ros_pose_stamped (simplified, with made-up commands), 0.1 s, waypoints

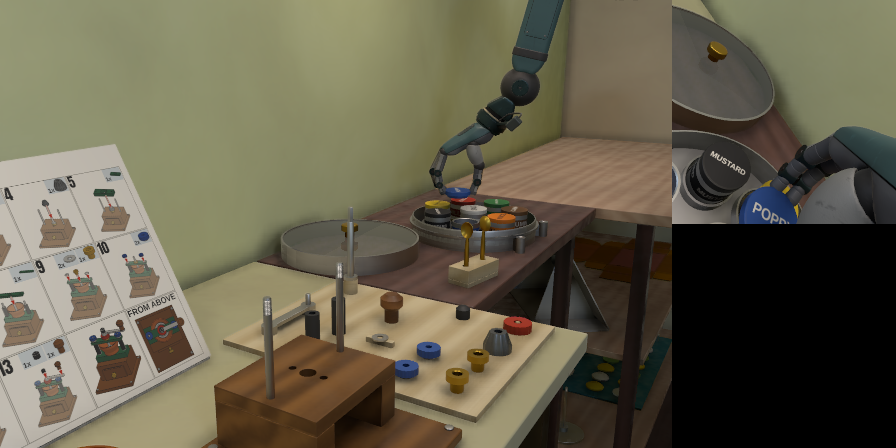R 580 138 955, 0 -1 -100, 97 24 0, 45, tips 16 16 124, 24 76 126, 6 76 125. Base. Camera 160 1484 1250, 45 -86 -26, -89 -46 -1
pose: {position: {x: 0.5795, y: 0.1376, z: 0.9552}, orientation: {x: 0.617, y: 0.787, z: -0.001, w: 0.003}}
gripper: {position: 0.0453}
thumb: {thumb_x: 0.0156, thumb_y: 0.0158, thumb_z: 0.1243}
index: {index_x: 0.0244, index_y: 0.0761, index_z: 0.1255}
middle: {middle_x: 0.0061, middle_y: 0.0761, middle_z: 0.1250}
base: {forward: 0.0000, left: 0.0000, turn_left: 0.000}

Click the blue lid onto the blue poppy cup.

pose: {position: {x: 0.5645, y: 0.1698, z: 0.9548}, orientation: {x: 0.593, y: 0.805, z: -0.001, w: -0.001}}
gripper: {position: 0.0310}
thumb: {thumb_x: 0.0172, thumb_y: 0.0393, thumb_z: 0.1194}
index: {index_x: 0.0229, index_y: 0.0630, index_z: 0.1234}
middle: {middle_x: 0.0058, middle_y: 0.0645, middle_z: 0.1220}
base: {forward: 0.0008, left: 0.0000, turn_left: 0.000}
